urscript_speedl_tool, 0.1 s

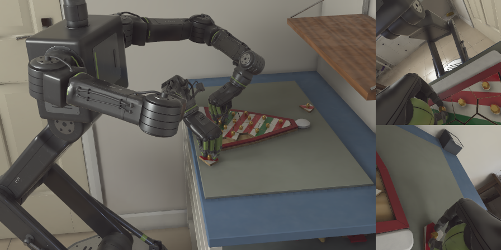R 34 726 1266, 0 100 0, 81 0 -58, 6, tips 15 31 124, 15 61 126, 7 43 74, -10 40 66, -21 39 59. L 77 718 1482, 0 100 -1, 97 0 22, 2, tips 16 -35 125, 16 -58 126, 7 -45 62, -10 -43 56, -22 -42 51. Base. Camera 757, -2 44 90, 100 4 0

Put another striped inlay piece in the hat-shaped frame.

speedl(in_tool([0.000, 0.000, 0.000, 0.00, 0.00, 0.00]), a=5) # right
rq_move(255) # right
set_thumb([0.000, 0.015, 0.000]) # right
set_index([0.003, -0.023, 0.000]) # right
set_middle([0.000, 0.000, 0.000]) # right
set_ring([0.000, 0.000, 0.000]) # right
set_little([0.000, 0.000, 0.000]) # right
speedl(in_tool([-0.001, 0.001, -0.058, 0.00, 0.00, 0.00]), a=5) # left
rq_move(239) # left
set_thumb([0.001, 0.024, 0.001]) # left
set_index([-0.004, -0.020, 0.001]) # left
set_middle([0.000, 0.000, 0.000]) # left
set_ring([0.000, 0.000, 0.000]) # left
set_little([0.000, 0.000, 0.000]) # left
set_base([0.000, 0.000, 0.00])
